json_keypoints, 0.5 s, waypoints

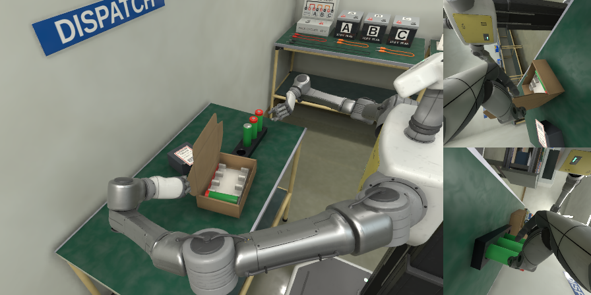R 583 -444 107, 74 49 -46, -55 83 0, 23, tips 14 23 134, 17 78 136, 7 47 80, -11 43 71. L 668 233 212, 33 -71 -62, 90 43 0, 17, tips 15 -28 134, 16 -74 135, 7 -47 80, -11 -43 71. Base. Camera 208 726 939, 38 -66 -65, -88 -48 -3
{"right": {"points": [493.9, -502.5, 161.7, 594.7, -461.7, 106.6, 570.8, -425.7, 106.5], "thumb": [14.0, 23.2, 134.4], "index": [16.9, 78.0, 135.9], "middle": [7.1, 47.3, 80.2], "ring": [-10.6, 43.3, 71.3]}, "left": {"points": [627.6, 318.7, 286.0, 684.4, 241.1, 211.8, 651.1, 225.5, 211.8], "thumb": [14.8, -27.7, 133.7], "index": [16.1, -74.4, 135.1], "middle": [7.1, -46.9, 79.6], "ring": [-10.7, -43.2, 71.5]}, "base": [0.0, 0.0, 0.000]}

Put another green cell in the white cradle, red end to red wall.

{"right": {"points": [544.4, -468.4, 135.6, 646.8, -430.5, 79.8, 618.5, -388.1, 80.0], "thumb": [13.0, 17.2, 134.4], "index": [16.7, 85.0, 135.9], "middle": [7.1, 47.3, 79.4], "ring": [-10.7, 43.3, 71.4]}, "left": {"points": [627.8, 318.9, 285.9, 684.5, 241.3, 211.8, 651.3, 225.7, 211.8], "thumb": [14.7, -27.7, 133.6], "index": [15.9, -73.9, 135.0], "middle": [6.9, -47.4, 79.5]}}
